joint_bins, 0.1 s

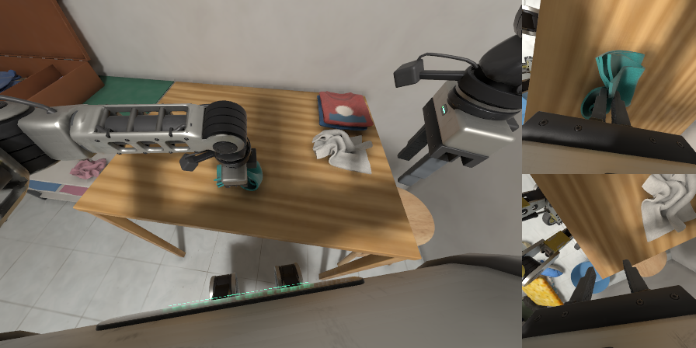R joints 86 85 -66 141 -75 103 -1, 262 -293 199, 1 0 -100, 85 -52 1, 50. L joints 78 19 -92 115 62 -90 2, 378 9 70, 28 -2 -96, 96 -7 28, 10. Torso joints 341. Base. Head -8 55. Camera 111 -10 443, 57 -8 -82, -14 -99 0

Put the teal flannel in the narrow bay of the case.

128 128 128 128 128 128 128 115 130 129 130 128 130 127 126 12 128 128 128 128 128 128
